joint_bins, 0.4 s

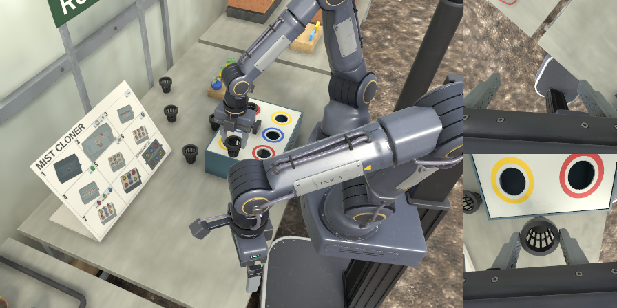R joints -47 36 -27 111 -3 45 131, 394 -58 196, 0 1 -100, -96 26 0, 53. L joints 4 -4 -19 106 -21 71 4, 320 401 325, 0 0 -100, 35 -94 0, 110. Torso joints 583. Base. Camera 312 792 1025, 7 -69 -72, -99 -13 3

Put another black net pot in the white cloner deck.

155 97 111 146 113 127 91 115 128 128 128 128 128 128 128 255 128 128 128 128
